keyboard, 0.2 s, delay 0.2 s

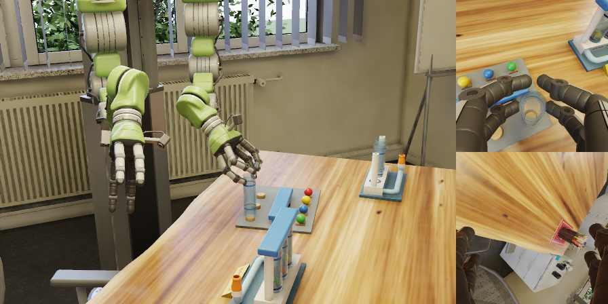R -213 416 973, 4 71 -71, 30 -68 -67, 126, tips 18 -74 147, 18 74 147, -18 74 147, -18 -74 147. L 48 508 1303, 61 65 -46, -61 0 -79, 5, tips 18 13 143, 18 -8 142, -18 -21 146, -18 24 146. Base. Camera 652, -1 33 95, 100 3 0

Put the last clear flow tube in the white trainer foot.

L> d32 r7 w22 q7 z21 ring 0 -2 1
